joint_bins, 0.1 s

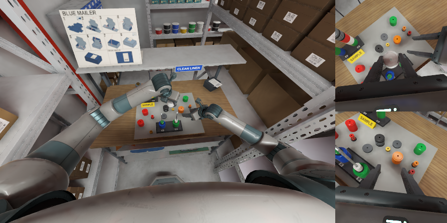R joints 20 43 -43 114 -147 58 19, 598 -198 112, 55 33 -77, 52 -86 0, 66. L joints 54 11 -64 108 -141 97 46, 598 -70 250, 37 -21 -90, -50 -87 0, 49. Torso joints 924. Base. Head -5 54. Camera 128 -9 799, 58 -5 -81, -9 -100 0

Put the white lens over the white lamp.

136 119 128 115 126 138 133 131 132 127 121 131 131 127 135 86 128 128 128 128 128 128
